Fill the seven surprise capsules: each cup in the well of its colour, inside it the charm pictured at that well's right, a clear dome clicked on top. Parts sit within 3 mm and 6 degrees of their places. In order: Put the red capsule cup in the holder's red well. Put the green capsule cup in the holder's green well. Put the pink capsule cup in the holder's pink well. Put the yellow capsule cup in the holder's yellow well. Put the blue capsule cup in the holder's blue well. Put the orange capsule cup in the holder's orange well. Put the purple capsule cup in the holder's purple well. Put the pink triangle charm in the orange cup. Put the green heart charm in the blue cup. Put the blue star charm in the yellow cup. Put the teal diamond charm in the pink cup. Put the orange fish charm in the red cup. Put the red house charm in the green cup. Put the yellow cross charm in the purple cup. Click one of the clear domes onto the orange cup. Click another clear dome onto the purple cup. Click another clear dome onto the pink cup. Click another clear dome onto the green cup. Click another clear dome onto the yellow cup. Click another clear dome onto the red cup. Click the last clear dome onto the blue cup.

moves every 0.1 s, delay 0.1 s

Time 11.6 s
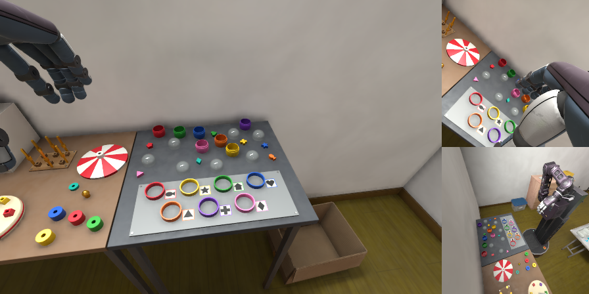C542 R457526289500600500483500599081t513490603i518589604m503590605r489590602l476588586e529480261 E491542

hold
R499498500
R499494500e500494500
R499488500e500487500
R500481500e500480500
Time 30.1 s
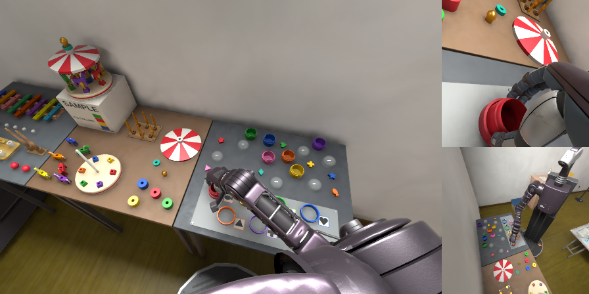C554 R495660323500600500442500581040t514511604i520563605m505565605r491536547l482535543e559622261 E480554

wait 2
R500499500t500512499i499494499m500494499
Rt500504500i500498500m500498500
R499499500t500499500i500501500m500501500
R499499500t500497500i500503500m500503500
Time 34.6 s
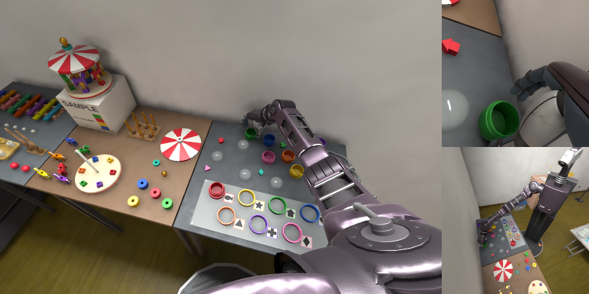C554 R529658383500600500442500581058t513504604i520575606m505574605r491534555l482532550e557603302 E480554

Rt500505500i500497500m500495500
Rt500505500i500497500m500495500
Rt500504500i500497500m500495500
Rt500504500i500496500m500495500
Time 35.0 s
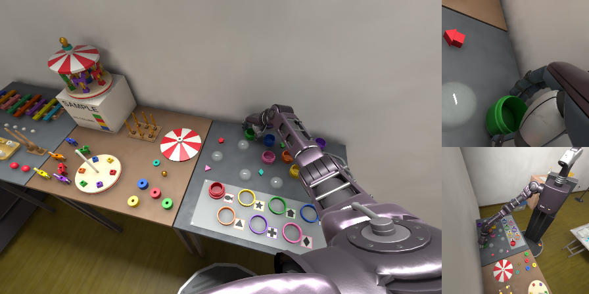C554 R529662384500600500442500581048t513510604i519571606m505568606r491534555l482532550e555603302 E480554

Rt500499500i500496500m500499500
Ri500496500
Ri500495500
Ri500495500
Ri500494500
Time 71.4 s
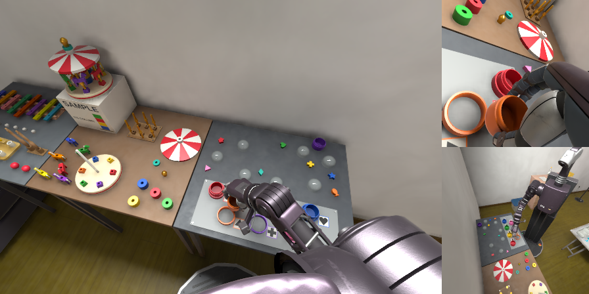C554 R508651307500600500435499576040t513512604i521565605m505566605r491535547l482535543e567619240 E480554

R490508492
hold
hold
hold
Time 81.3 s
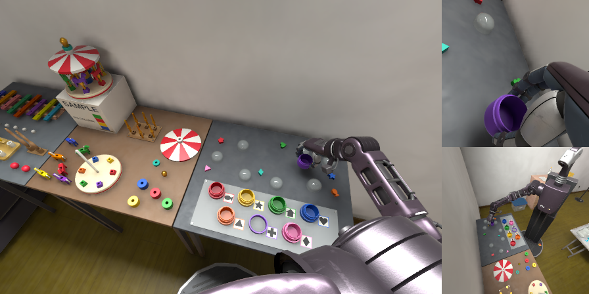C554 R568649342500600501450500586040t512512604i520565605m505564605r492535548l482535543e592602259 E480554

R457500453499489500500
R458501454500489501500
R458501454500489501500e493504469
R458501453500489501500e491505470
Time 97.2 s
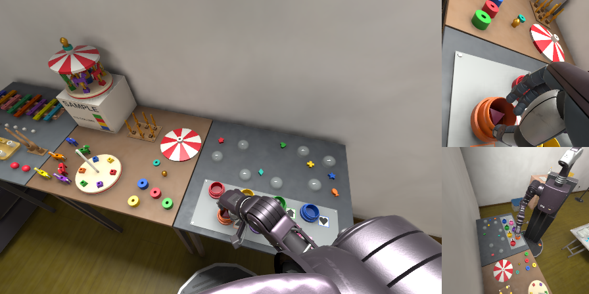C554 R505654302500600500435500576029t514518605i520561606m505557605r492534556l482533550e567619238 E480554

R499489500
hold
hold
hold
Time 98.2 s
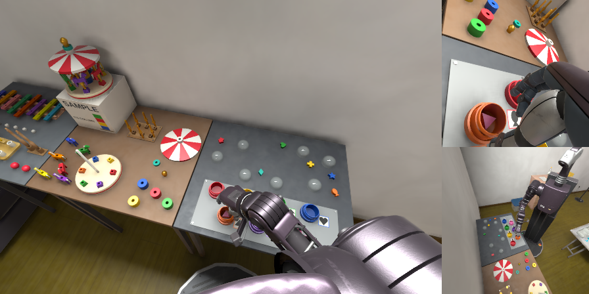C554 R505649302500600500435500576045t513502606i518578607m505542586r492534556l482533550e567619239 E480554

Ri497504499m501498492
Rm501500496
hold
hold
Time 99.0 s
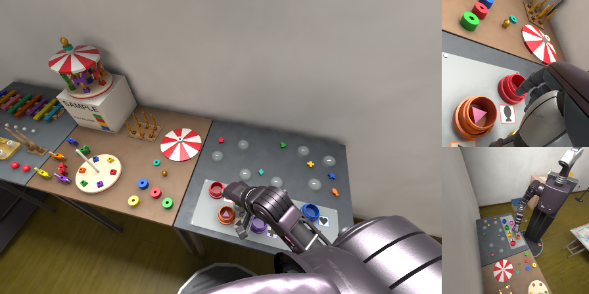C554 R509650307500600500435500576041t513504604i512578605m505537562r492534556l482533550e570618242 E480554

R534503543500501500500t500507500i500488500e520490527
R534503544t500507500i500491500
R534503544t500503500i500495500
R535503544
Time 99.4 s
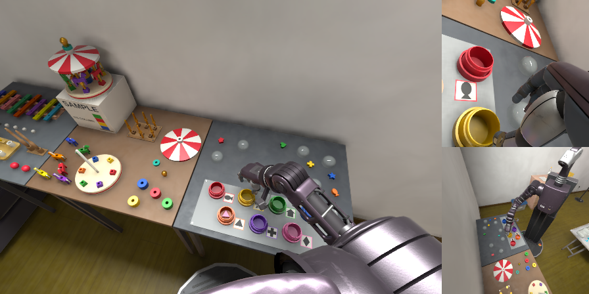C554 R522651323499600500435500576025t512513605i513565605m505537562r492534556l482533550e577615253 E480554

R536503545t500502500i500495500r500500499
R535503545t501509498i501488498m500500498r500500498l500500498
R535503545501501499500t500501500i500501500m499500500r499500500l500501500
R535503545t500498500l500500501
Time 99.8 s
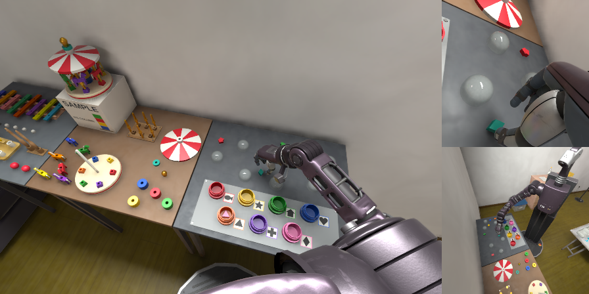C554 R536652341499600500435500576015t513519604i513557605m505537561r492534555l482533549e583609264 E480554

R535503544m500500501r500500501l500500501e498491530
R534503543i500502500
R534503543500501500500
R532503541
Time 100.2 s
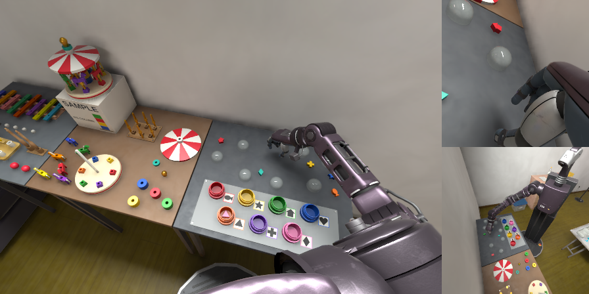C554 R550654358500600500436500577022t513515604i513563605m505537562r492534556l482533550e583605276 E480554

R528503535
R523502528
R513501516
hold
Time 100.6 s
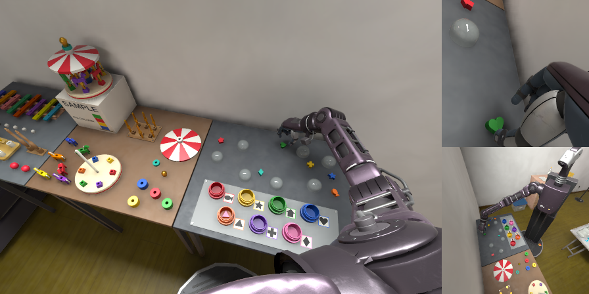C554 R560655371499600500436500577022t513515604i513563605m505537562r492534556l482533550e578601289 E480554

hold
hold
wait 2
R500499499
hold
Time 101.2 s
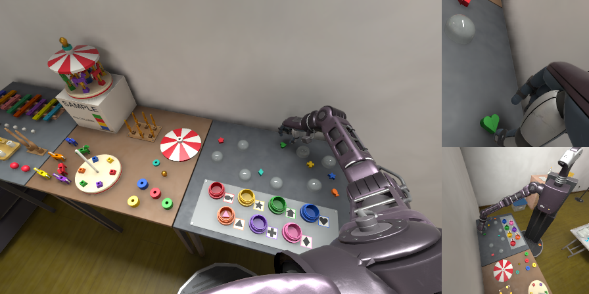C554 R561655372500600500436500577022t513515604i513563605m505537562r492534556l482533550e577600290 E480554

R500499499
hold
hold
R499511499t500505500i500495500
R499523499500501500500
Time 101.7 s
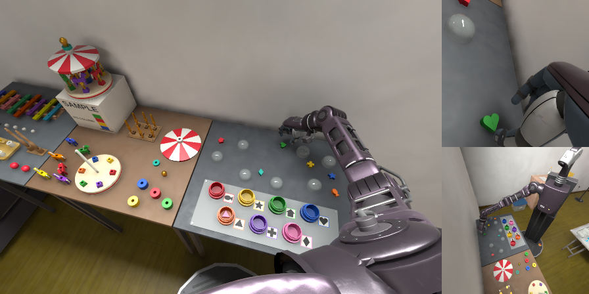C554 R561655372500600500436500577022t513515604i513563605m505537562r492534556l482533550e578600290 E480554

R499526499t500505500i500495500
R499521499t500504500i500495500
R499511499t500503500i500495500
R499504499t500503500i500495500
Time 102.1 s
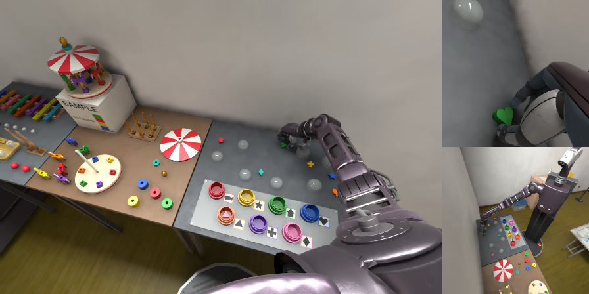C554 R561664372500600500437500578013t513521604i513557605m505537562r492534556l482533550e574602292 E480554

Rt500504500i500495500
Rt499500500i500499500
Rt500504499i500495498m500500499r500500499l500500499
Rt501508498i502491497m500500497r500500497l500500498
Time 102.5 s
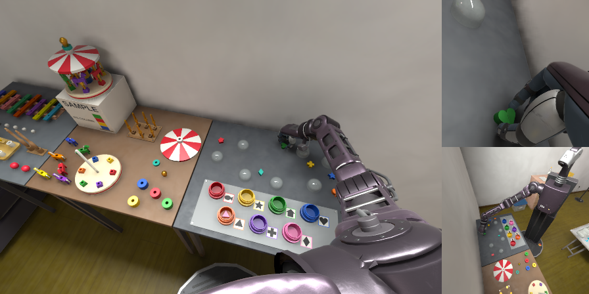C554 R561665372500600500437500578011t512522605i513554606m505537562r492534556l482533550e573602292 E480554

Rt501509498l501500498
Rt501510498i501492498m500500497l501500498
Rt501509498m500500497r500500498l501501498
Rr500500498
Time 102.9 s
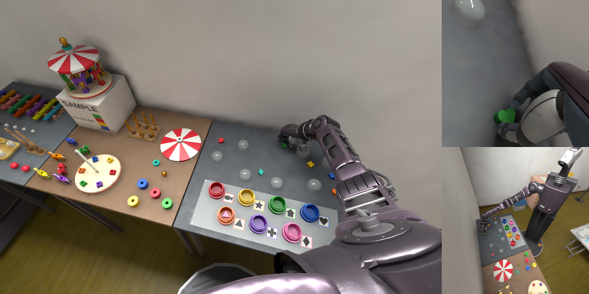C554 R561665372500600500437500578009t513523604i513553605m505537559r492534553l483533548e573602292 E480554

Rm500500497r500500498l500500498
R499492499500501499500
R499479497500503499500m500500498r500500498l500500498
R501468488500506500500m500500498r500500498
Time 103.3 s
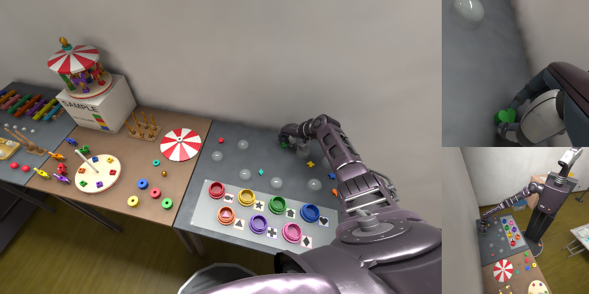C554 R561663372501600500438501578009t513523604i513553605m506537556r492534551l482533545e573602292 E480554

R504466472500509500500
R505473457500512500500
R505485445500513501500m500501499r500501499l500501499e531499442
R505495440500514501500e522502438
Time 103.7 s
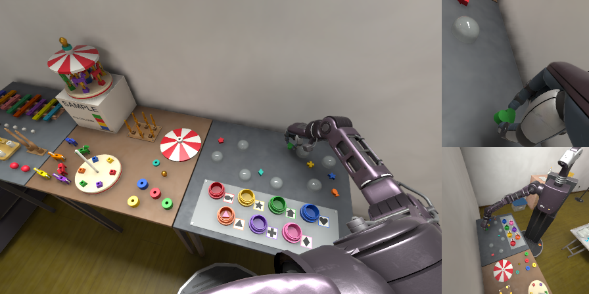C554 R562652361501600500449500586009t513523604i513553605m506537554r492534549l482534544e585601279 E480554

R506499438500514501500e514504435
R507500438500514500500
R507501437500514500500m500500499r499501499l500501499
R507501437500514500500
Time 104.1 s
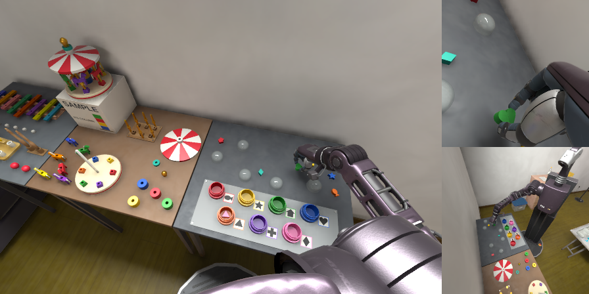C554 R565651337500600501465499594009t513523604i513553605m506538553r492535548l482535543e592602255 E480554

R508501438499515500500
R507502441499514500500
R506504445499513499500
R504509459500509499500
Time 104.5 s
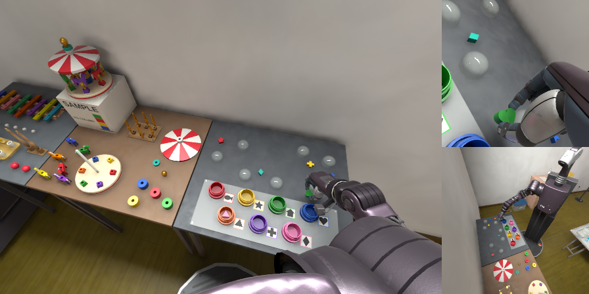C554 R568651314500600501484499599009t513524604i513553605m506538552r491535547l482536543e588602229 E480554

R503515476500505500500
R501516490499502500500
R500510498
hold
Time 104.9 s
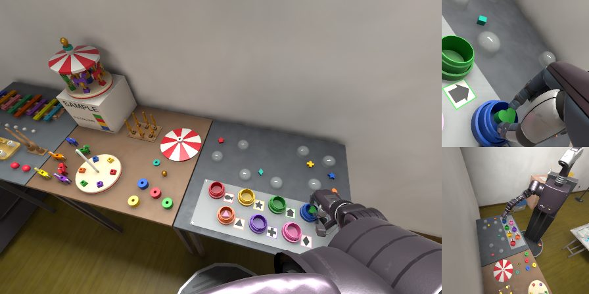C554 R570656305500600500491500600009t513524604i513553605m506538552r491535547l482536543e582601216 E480554

hold
R498500500
Rt500506498i501493498r500501500
Rt500502500i500498500r500501500
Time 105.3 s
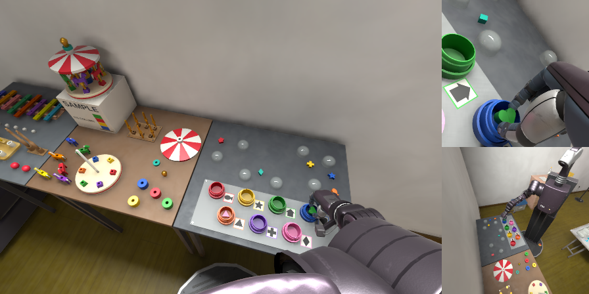C554 R569657305500600500490500600009t513524604i513553605m506538552r491535547l482536543e582601216 E480554

Rt500499500i500501500r500499500
Rt500496500i500503500r500499500
Rt501494500i500505500
Rt501492500i500508500m500499504r500500503l500499503
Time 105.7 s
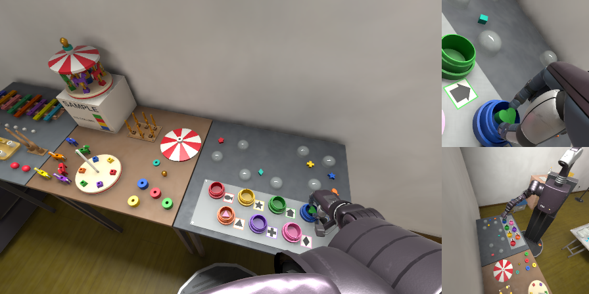C554 R569656305500600500490500600011t512523604i513555605m506538552r491535547l482536543e582601216 E480554

Rt501491501i500509500m500498506r500499503l501498504
Rt501490501i500510500m500499507r500499506l501497504
Rt501489501m500500505l500499503
Ri499507500m500501504l500500503
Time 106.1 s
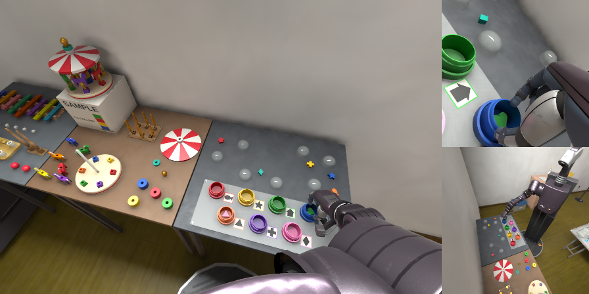C554 R569656305500600500490500600021t513515604i513562605m506536559r492534552l482533547e582601217 E480554

Rt500502500i499500500r500500502
Rt500505500i500497500r500500502
Rt499505500l500500501
hold
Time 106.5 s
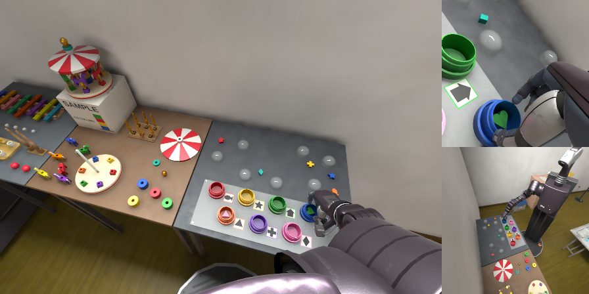C554 R569657305500600500490500600022t513515604i512563605m506537562r492534555l482533549e582601216 E480554

Rt500503500i501498500
Rt501507499i501493500m500500498r500500498l501500499
R499499500t500508498m500500497l501500498
R499493500t500509499i500492499r500500497
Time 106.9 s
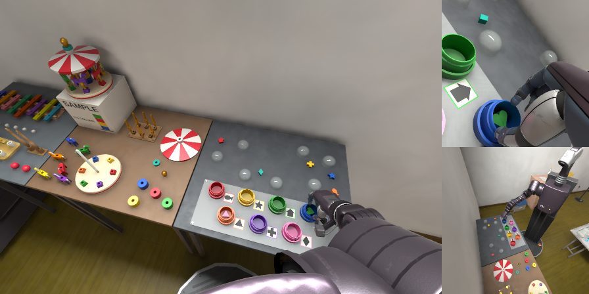C554 R569656305500600500490500600017t513519604i513560605m506537561r492534554l482533549e582601216 E480554

R499486501t500505499i500495499m500500497l500500498
R499481501t500494501i499504500m500500503r500500502l500500502
R499482500m500499503r500500502l500500501
R499489500l500500501
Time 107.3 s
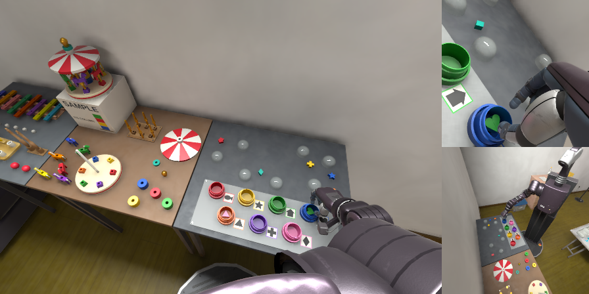C554 R569651305500600500491500600013t513522604i513558605m506537560r492534554l482533549e583600216 E480554

Rm500500501r500500501l500500501
R499499501
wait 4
R499500501
hold
hold
R498500501
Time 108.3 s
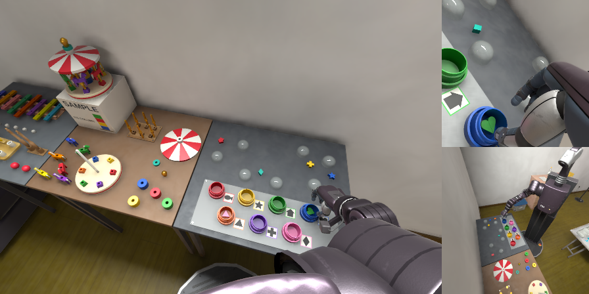C554 R569649305500600500490500600019t513517604i512561605m506536562r492534555l482533550e584599216 E480554

hold
hold
R502512490
R504523481
R504527482
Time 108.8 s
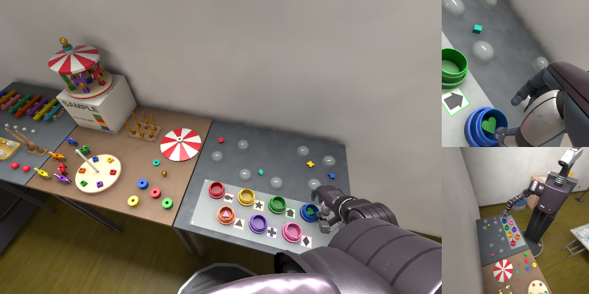C554 R569650304500600500490500600019t513517604i512561605m506536562r492534555l482533550e583599215 E480554

R501522492
R499516499
R498511501
R499506501
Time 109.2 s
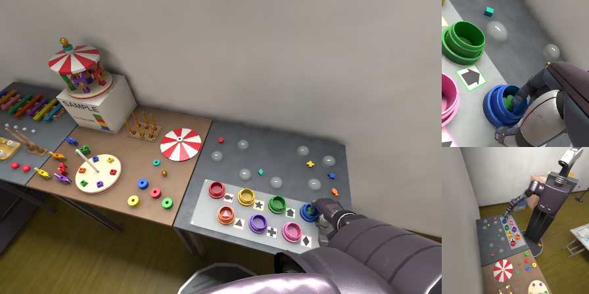C554 R571660299500600500490500600019t513517604i512561605m506536562r492534555l482533550e581599212 E480554

hold
R498503498
R497503497
hold
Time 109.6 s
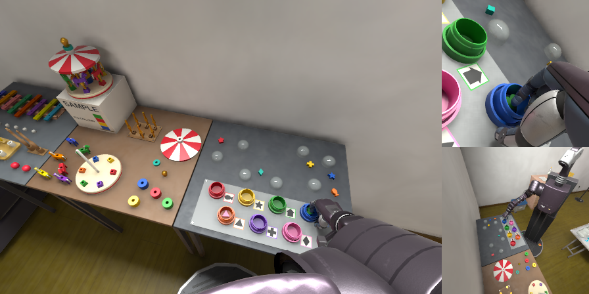C554 R571661300500600501490499600019t513517604i512561605m506536562r492534555l482533550e580600212 E480554

R498500498i501500501
R499491499
R499480502
R498471513
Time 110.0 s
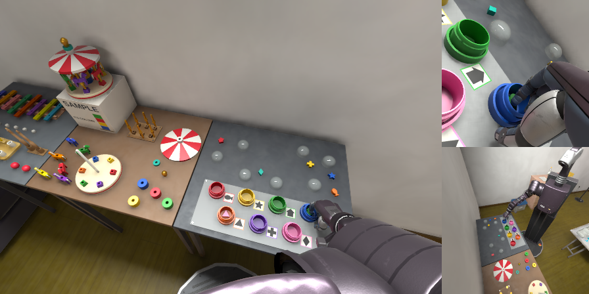C554 R570660298500600500491500600019t513517604i513562606m506536562r492534555l482533550e580599211 E480554

R496471522
R496480519
R497491510
hold
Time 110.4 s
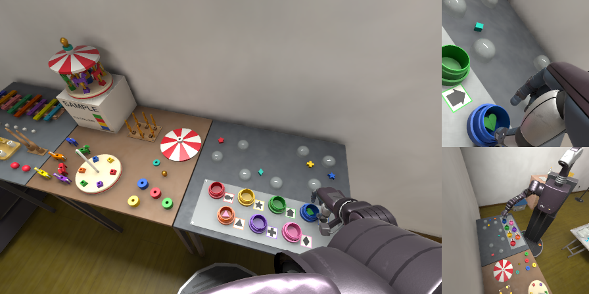C554 R569650304500600500490500600019t513517604i513562606m506536562r492534555l482533550e584599216 E480554

hold
hold
R508502510500505500500t500497500i500503499
R518504520500510500500
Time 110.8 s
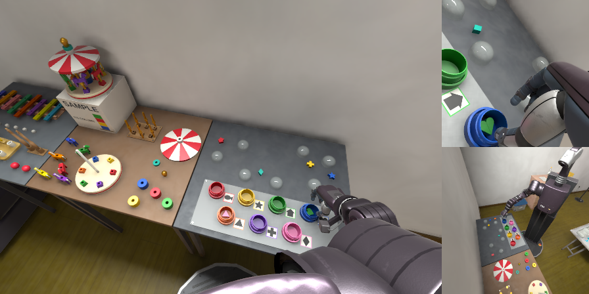C554 R569649305500600500490500600019t513517604i513562606m506536562r492534555l482533550e584599217 E480554

R527505531500515500500
R532506537500518500500
R535506539500520500500
R536507540500521499500
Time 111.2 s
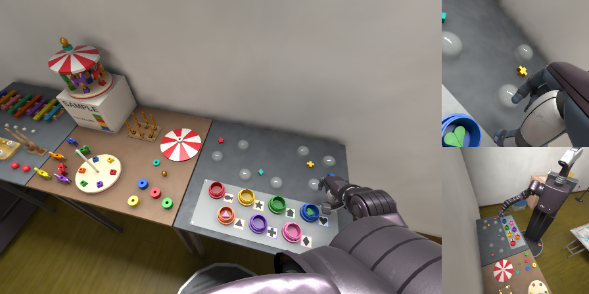C554 R579651315500600500508500600023t513514604i513565605m506536562r492534555l482533550e583605225 E480554

R535507540500520499500
R534506539500519499500
R530505534500516499500
R525504528501513499500
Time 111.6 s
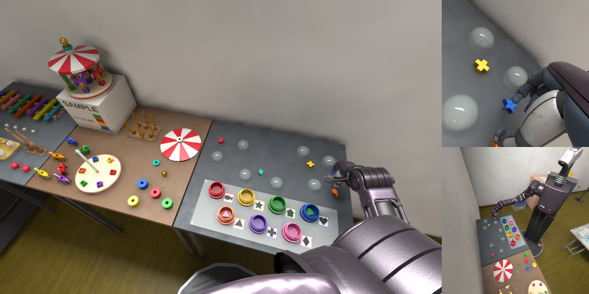C554 R593654330500600500534500594024t513514604i513565605m506536562r492534555l482533550e582611241 E480554

R514502516501508499500
R505500507
hold
R499500500500500500500
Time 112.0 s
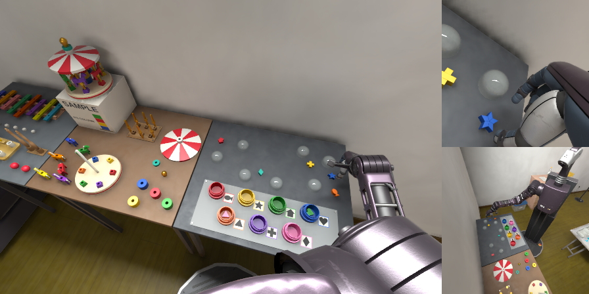C554 R600655338500600500545500589024t513514604i513565605m506536562r492534555l482533550e581612249 E480554

hold
hold
R499512499t500506500i500496500
R498523499500501500500
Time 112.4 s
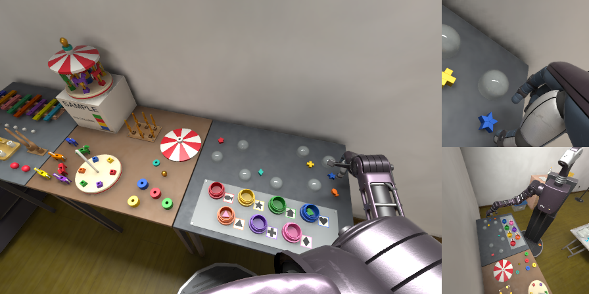C554 R600655338500600500546500589023t513514604i513565605m506536562r492534555l482533550e581612250 E480554

R498526499
R499520500t500504500i500497500
R499512499t500504500
Ri500497500
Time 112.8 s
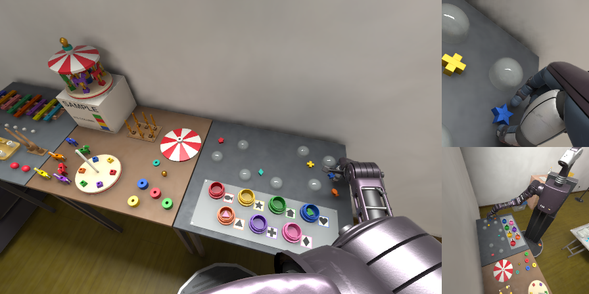C554 R599664338500600500546500589015t513521604i513560605m506536562r492534555l482533550e578614250 E480554

Rt500504500i500497500
Rt500504500
Ri500497500
Rt500504500
